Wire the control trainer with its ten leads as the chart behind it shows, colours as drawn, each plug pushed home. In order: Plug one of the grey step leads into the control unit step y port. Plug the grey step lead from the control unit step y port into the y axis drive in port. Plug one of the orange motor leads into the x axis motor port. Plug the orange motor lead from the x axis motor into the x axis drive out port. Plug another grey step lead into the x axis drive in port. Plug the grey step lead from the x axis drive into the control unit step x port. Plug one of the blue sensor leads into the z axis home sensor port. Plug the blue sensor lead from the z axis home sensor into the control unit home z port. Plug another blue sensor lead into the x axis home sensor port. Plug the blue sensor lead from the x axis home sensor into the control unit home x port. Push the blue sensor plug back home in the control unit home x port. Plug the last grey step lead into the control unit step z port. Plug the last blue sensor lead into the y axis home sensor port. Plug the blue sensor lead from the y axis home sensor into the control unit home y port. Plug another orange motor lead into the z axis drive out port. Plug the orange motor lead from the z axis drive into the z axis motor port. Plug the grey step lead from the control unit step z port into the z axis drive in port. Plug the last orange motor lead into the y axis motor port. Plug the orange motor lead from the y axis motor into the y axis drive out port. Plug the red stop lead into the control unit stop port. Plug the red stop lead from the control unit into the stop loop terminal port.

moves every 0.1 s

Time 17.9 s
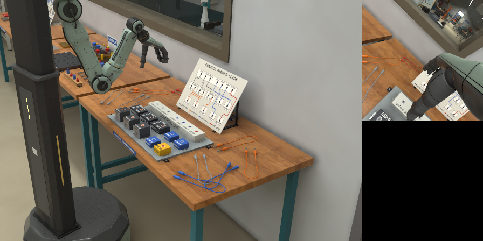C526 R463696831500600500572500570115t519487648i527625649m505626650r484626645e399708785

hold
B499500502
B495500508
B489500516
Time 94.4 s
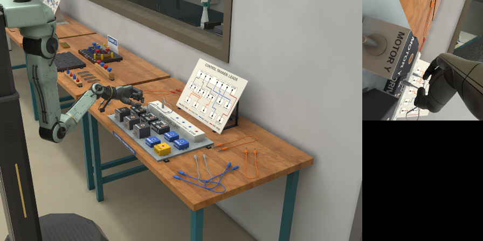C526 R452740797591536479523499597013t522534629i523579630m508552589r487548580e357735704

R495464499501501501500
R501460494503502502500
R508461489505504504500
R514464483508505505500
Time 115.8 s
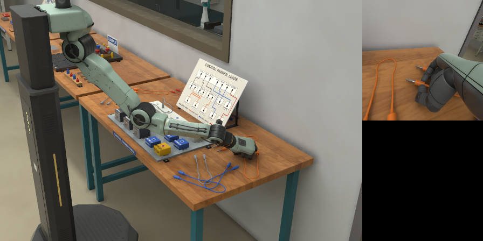C526 R579768711511585551599491494001t523541628i524568631m508553580r487548572e461715704

R500497501m500501497r500501497
R499494501t500508497i501493496m500501497
R500491500t501505498i501495498r500501498
R500490499
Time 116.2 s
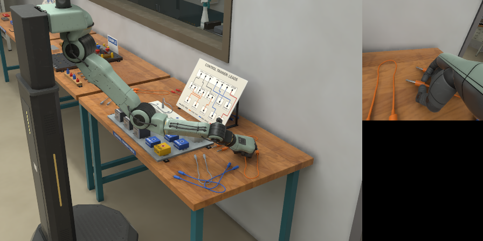C526 R579766711510585551599491494001t522541628i524568631m508554576r487550569e460716704

R500489500r500502499
R500490500
R500492500
R500494500
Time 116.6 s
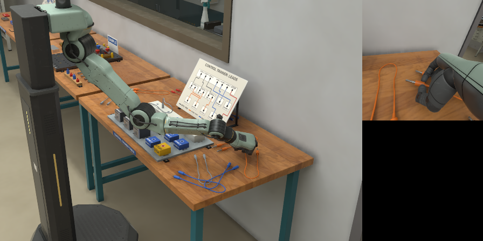C526 R579762711511586551599491494001t523541628i525568631m508554576r487552568e460716704

hold
R500499500
hold
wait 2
R500497501500500499500
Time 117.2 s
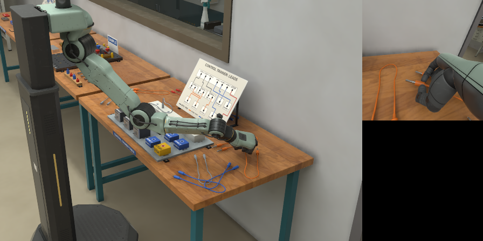C526 R579761711510585551599491494001t523541628i525568631m508554576r487552568e460716704

R500494501500500498500
R500489502499500496500
R500483503498500495500
R500477504498499494500
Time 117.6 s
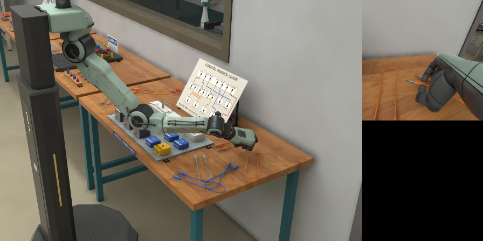C526 R579756712515586550599486494001t523541628i525568631m508554576r487552568e458718705

R501472505497499493500
R503465507497499492500t502506498
R504460509497499492500t502505498
R505457510496498492500
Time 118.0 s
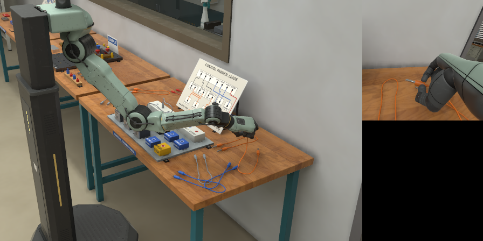C526 R580741714525585546597474496001t523541628i525568631m508554576r487552568e456720707

R507455511496498493500t501505498
R509453510496499494500
R510453510496499496500
R511453509497499497500
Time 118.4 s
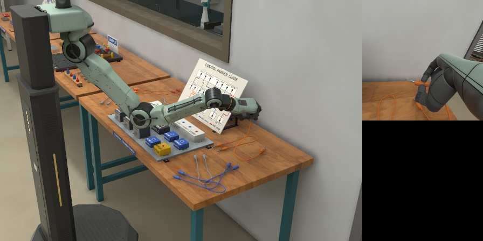C526 R584721719532586541594465500001t524541628i525568631m508554576r487552568e461716709

R512452508497500497500
R512452506497500498500
R511453505497501499500
R510453504497502498500
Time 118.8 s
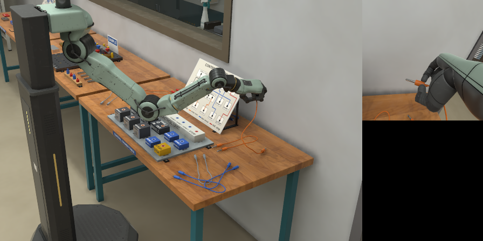C526 R590700721534586537593463501001t524541628i525568631m508554576r487552568e470707709

R509452503497502498500
R508451501497503498500
R507451501497503498500
R505450501498503498500
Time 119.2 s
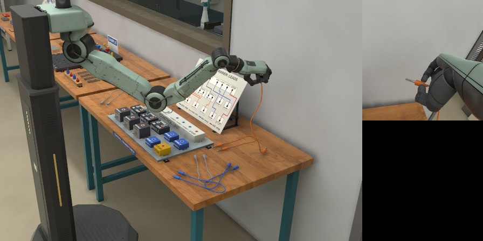C526 R593682722538587532592460500001t524541628i525568631m508554576r487552568e478696710

R503451500498503498500
R502453499498503497500
R502457500498503497500
R502462500499503498500
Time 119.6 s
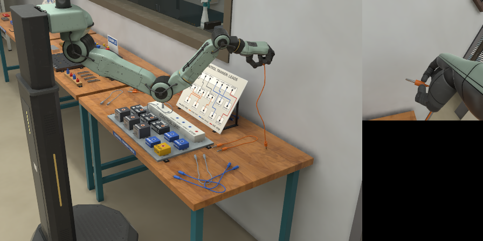C526 R595658722543586527590456496001t524541628i525568631m508554576r487552568e484685711

R501468500499502498500
R500475500
R500480500500501499500
R501486500500501499500
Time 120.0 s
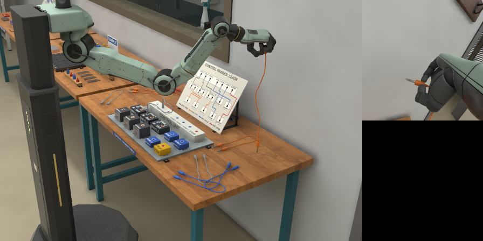C526 R595646721545585526589454495001t524541628i525568631m508554576r487552568e487677711

R500493500
R500496500
hold
hold
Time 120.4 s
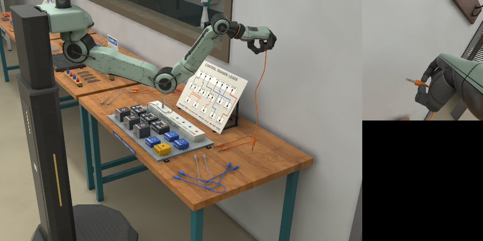C526 R596644721546585525589454494001t524541628i525568631m508554576r487552568e487676712

hold
hold
hold
hold
